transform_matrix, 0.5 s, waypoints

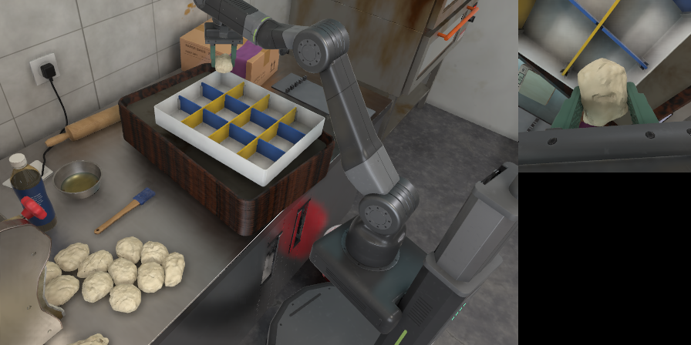R 707 75 1087, 0 -1 -100, 49 87 0, 49. Base. Camera -266 757 1766, 53 -48 -69, -61 -79 8
matrix: -0.870 0.493 0.002 0.707 0.493 0.870 -0.007 0.075 -0.006 -0.005 -1.000 1.087; gripper: 0.049
base: 0.000 0.000 0.000

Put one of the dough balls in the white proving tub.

matrix: -0.871 0.491 0.003 0.707 0.491 0.871 -0.005 0.073 -0.005 -0.003 -1.000 1.087; gripper: 0.048
base: 0.000 0.000 0.001
